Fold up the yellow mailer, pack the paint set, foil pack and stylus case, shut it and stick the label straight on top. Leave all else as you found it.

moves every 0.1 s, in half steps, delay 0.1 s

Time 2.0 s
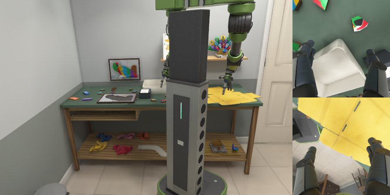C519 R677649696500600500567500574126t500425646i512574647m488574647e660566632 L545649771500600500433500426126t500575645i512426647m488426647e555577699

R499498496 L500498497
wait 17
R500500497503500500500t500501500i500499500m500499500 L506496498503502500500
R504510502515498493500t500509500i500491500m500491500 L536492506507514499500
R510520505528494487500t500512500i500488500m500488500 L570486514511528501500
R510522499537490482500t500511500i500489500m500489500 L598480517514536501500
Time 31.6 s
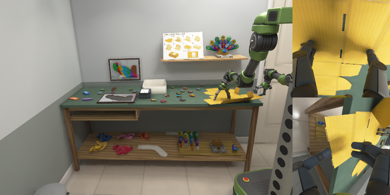C519 R763672726436576491426436479045t500468630i512530630m488530630e785613641 L673671711500600503402501480126t500575645i512426647m488426647e682608628

R487494498500500497500
R489488499500500494500t500503499
R486480499502500490500t500504499
R483474499502500487500t500505499
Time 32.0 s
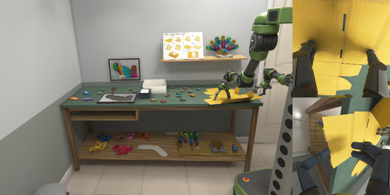C519 R762671726437577492425437479047t500466630i512530630m488530630e784614641 L673671712501600504402501480126t500576645i512426647m488426647e682608628

R479468497503500485500t500506499
R475466495503500482500 Lm500501500
R466464494504500481500t500507499
R462464493503500479500 Li500528506
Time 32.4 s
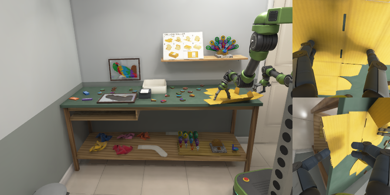C519 R761665726445583494420445478047t500466629i512530630m488530630e782614639 L673671712501600504402501480126t500576645i512427647m488426647e682608628

R457466492505498478500t500507499
R451470492503498476500t500505500 Lt500476508i500528507
R448476489503498476500
R453478490504500481500
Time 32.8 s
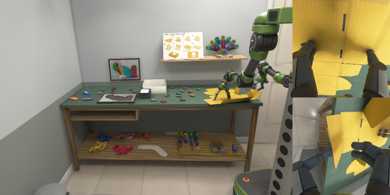C519 R754659724458591497412459476041t500472628i512530630m488530630e776614638 L673671711500600504402501480126t500575646i512426647m488426647e682608628

R480470498500500497500t500500501 Lt500476507
R515468506496500517500
R551494514492500533500t500499500
R572532517491500542500t500499500 Lt500477506i500529507
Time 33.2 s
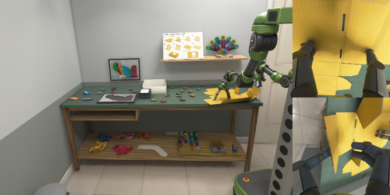C519 R752654724458591496412458476041t500471630i512530630m488530630e777614639 L673671711500600503402500480126t500574646i512425647m488426646e682608628

R571568516491500542500
R552584511491500539500t500499500
R511572504495500528500t500499500 Lt500478506m500502501
R476548497499500517500 L501534492i500530506
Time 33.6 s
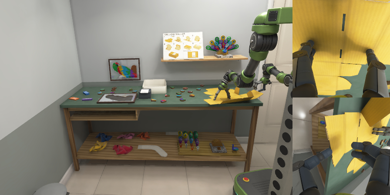C519 R763664726437577491425437479043t500470630i512530630m488530630e785613642 L673671711500600503402501480126t500574646i512426647m488426646e682608628

R445522494506500508500t500499500 Lt500478506
R428502493511500504500
R425480492514500501500 Lm500502501
R431462493516502500500
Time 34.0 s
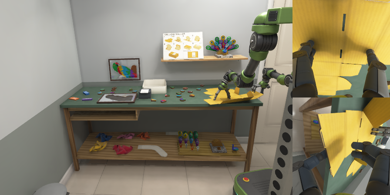C519 R756668725433574493429433477043t500469630i512530630m488530630e783614639 L673671711500600503402501480126t500575646i512426646m488426646e682608628

R441446492512502498500
R448436491507502496500
R448434491
R444438490502500496500
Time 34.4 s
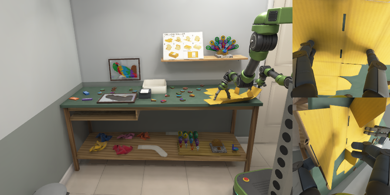C519 R745660724434575499428436473045t500468630i512530630m488530630e780616635 L673671712500600503402501480126t500575645i512426646m488426647e682608628

R437448488
R433456486500500497500
R434468487500500497500
R436478489 Li500529507
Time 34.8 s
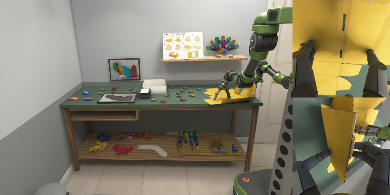C519 R735650722435576500427438472045t500468630i512530630m488530630e776616635 L673671711500600504402501480126t500575645i512426646m488426647e682608628

R441486489500500497500
R453490490t500496503i500504503m500504503
R492484494499500496500t500486516i500513515m500513515
R534476497500500494500t500480518i500516515m500516515 Lt500478506
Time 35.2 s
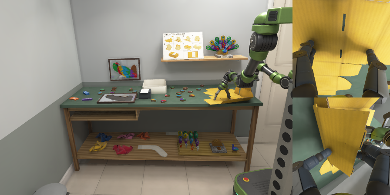C519 R725646719437578501425440472049t500467631i512532632m488532632e772615635 L673671711500600504402501480126t500575646i512426646m488426647e682608628

R564466504501502492500t500471513i500525511m500525511
R572460507502502487500t500472503i500521504m500521504
R567450511503504479500t500479499i500518501m500518501
R559446508506502474500t500491498i500511500m500511500
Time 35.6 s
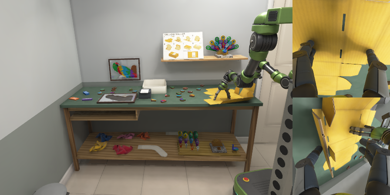C519 R734641720441580502422443472103t500437648i512557647m488557647e774615636 L673671711500600503402501480126t500575645i512426646m488426647e682608628

R545456482512490474500t500500499
R533472449516478479500
R527490417520468483500 Li500530507
R525502400522462486500t500501500
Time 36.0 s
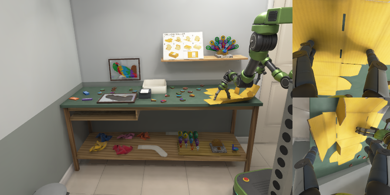C519 R743633717452588505417457466121t500430646i512568647m488568647e775616634 L673671711500600503402501480126t500575645i512426646m488426647e682608628

R523512394524462488500 Lm500503501
R517518394525462489500 Lt500479507
R508520399525462489500
R499522406526464491500
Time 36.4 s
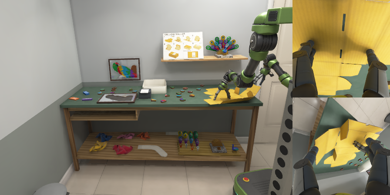C519 R748635699458590508424470442120t500431646i512568647m488568647e779623614 L673671711500600504402501480126t500575645i512426647m488426647e682608628

R488522421528464492500
R477522433529466494500
R467522449530466495500 Lt500478506
R458522462531468497500
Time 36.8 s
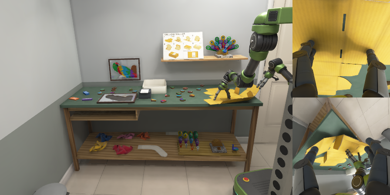C519 R747638685460591515438485423120t500431646i512568647m488568647e786625592 L673671711500600504402501480126t500575646i512426647m488426647e682608628

R452522478533468498500
R446522488534468497500
R442524499534470497500 Lm500502500
R438526511536472499500
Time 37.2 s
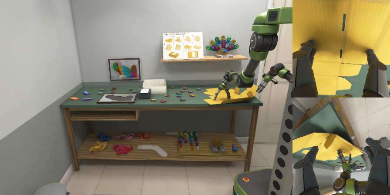C519 R739642679459588524454503411120t500431646i512568647m488568647e794623580 L673671711500600504402501480126t500575645i512426647m488426647e682608628

R437528519537472497500
R438532529537472497500
R440534535537474497500 Lm500501501
R443540541537474497500
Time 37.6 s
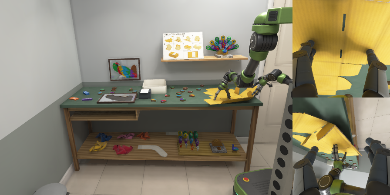C519 R729646682455582536470524408120t500431646i512568647m488568647e798622578 L673671711500600504402501480126t500575645i512426647m488427646e682608628

R448544544540474498500
R454550544540474498500
R464554544539476496500
R475556539533478496500 Li500529507
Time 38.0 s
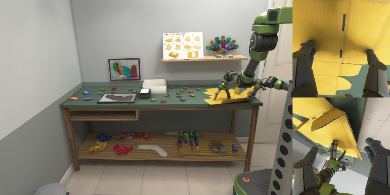C519 R719653690450573547484545412120t500431646i512568647m488568647e797623580 L673671711500600504402501480126t500575645i512426647m488426647e682608628

R485542526521484498500
hold
hold
Lt500479507
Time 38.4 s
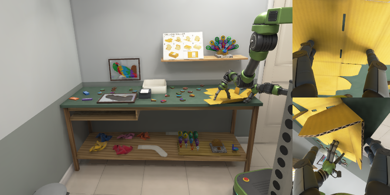C519 R716660694446566552494558419120t500431646i512568647m488568647e795623582 L673671711500600504402501480126t500575646i512426647m488426647e682608628

hold
hold
R499502511490502498500 Lt500479506m500501501
R497500518481502496500
R495500522471502493500
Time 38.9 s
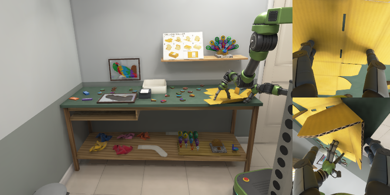C519 R716660695446567551494557418120t500431646i512567647m488568647e795623583 L673671711500600504402501480126t500575646i512426647m488426647e682608628

R493500522464500491500
R491500523460498490500
R489502525457498489500 Li500529506m500501500
R489504525455498491500 Lt500480506
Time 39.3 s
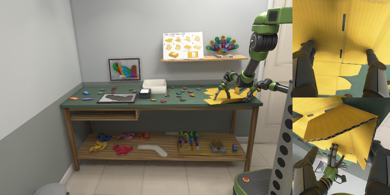C519 R716661698450578538495541409120t500431646i512567647m488568647e789624589 L673671711500600504402501480126t500575646i512426647m488426647e682608628

R491506526453498490500
R494506526454500489500
R494508526454500489500
R492510525455500491500
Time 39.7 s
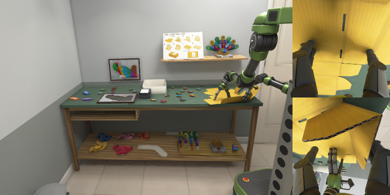C519 R715662702455588514498515401120t500431646i512567647m488568647e781625602 L673671711500600504402501480126t500575646i512426647m488426647e682608628

R492512525455500491500
R492512525454500489500
R494514524454500489500m500499500
R494516521457500489500
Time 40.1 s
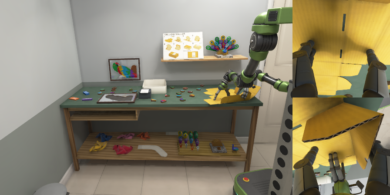C519 R714664706461591487498484401120t500431646i512567647m488569647e772620622 L673671711500600504402501480126t500575646i512426647m488426647e682608628

R498516513467500492500
R498516504476500494500 Li500529507
R500520497485500497500
R501528492487500498500t500500499 L501532492
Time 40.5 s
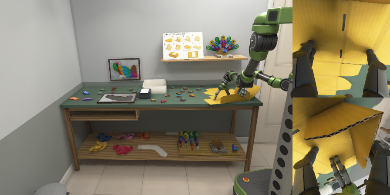C519 R713665707464589471497468405120t500431646i512567647m488569646e769617630 L673671711500600504402501480126t500575646i512426647m488426647e682608628

Rm500498500 L501524492
L501516492
L502506493
Rt500500501m500498501 L502496493499502498500t500487502i500516502m500505500
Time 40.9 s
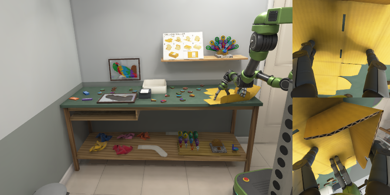C519 R713665707465589471497468405120t500431645i512567647m488569646e769617630 L673671711500600504402501480126t500574646i512428648m488426647e682608628

L499490493502502493500t500489499i500510499m500512500
Rt500499501 L495484491507500489500i500504497
L492474488508500485500t500494498i500503497m500510499
Rm500496502 L491468484509498482500t500491499i500506498m500510499
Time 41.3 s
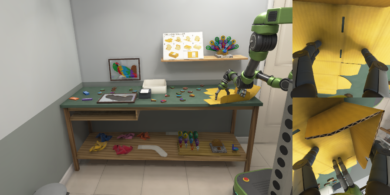C519 R713665708465589472497468405119t500432646i512568647m488570646e769617629 L673669710505600506402506481103t500561646i512442648m488438647e680611624

R502528490486500499500t500497500 L490462482509498482500t500490499i500509499m500511499
R502528490 L488462479509498482500t500489500i500511500m500512500
Rm500496502 L488460476509498482500t500488496i500512495m500513497
L487460472507500484500t500488491i500512491m500513492
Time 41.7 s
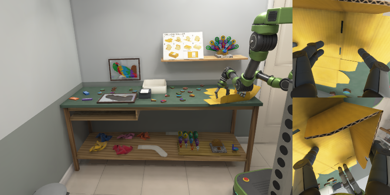C519 R713665708465589471497468405119t500432646i512568647m488569646e769617630 L671662707515598511403517480080t500549645i512453647m488451646e677614618

Rm500495501 L487458469507500484500t500487486i500513485m500513487
Rt500497499 L487460466507500484500t500489489i500509491m500510490
L489462465507498481500t500489497i500507498m500508498
L490464464507498481500t500498496i500501497m500502496
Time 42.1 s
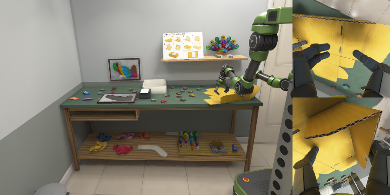C519 R713665708465589471497468405119t500432646i512568647m488568647e769617630 L670656702524596515405526481050t500535633i512468634m488466635e675617613

L489466462507498481500t500497499i500502499m500502499
L490470461507500484500t500489494i500508496m500508496
L492474460506500482500t500499498i500502498m500501498
Rt500496500 L492480460506500482500t500503499i500499498m500499498
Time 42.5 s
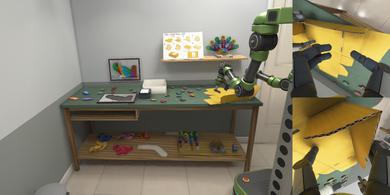C519 R713665707465589471497468405119t500431646i512568647m488567647e769617630 L668649695534592520409538482039t500528630i512471632m488471633e673619606

Rm500498501 L495484460506498482500t500507501
Rt500496499 L495488460506498482500i500497500
L497494463506498482500
L499500464506500482500
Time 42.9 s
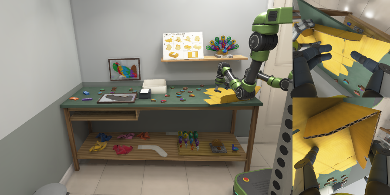C519 R713665707465589472496468405119t500431646i512568647m488568647e769617629 L667646688544587524414548483043t500531629i512471630m488470631e672621599

L501506465504500481500
L504510468504500481500
L505514472504498481500
L506520476504498481500
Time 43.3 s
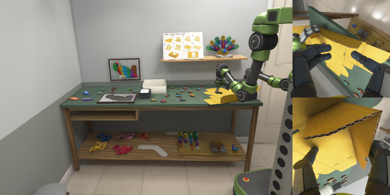C519 R713665707465589471497468405119t500431646i512568647m488568647e769617629 L667646682553580527420558484044t500531630i512470630m488470631e672623592

L509522482504498481500
L510526487503498482500
L512528492503498482500
L513530500504498481500
